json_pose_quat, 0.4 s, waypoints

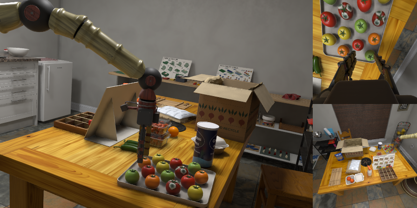R 559 -600 891, 0 0 -100, -85 -53 0, 62. Base. Camera -210 -1186 1302, 80 56 -22, 60 -80 11
{"arm": {"position": [0.559, -0.600, 0.891], "rotation": [0.000, -0.874, 0.486, 0.003], "gripper": 0.062}, "base": [0.000, 0.000, 0.000]}

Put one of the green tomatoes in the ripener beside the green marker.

{"arm": {"position": [0.525, -0.593, 0.842], "rotation": [0.000, -0.878, 0.479, 0.003]}}
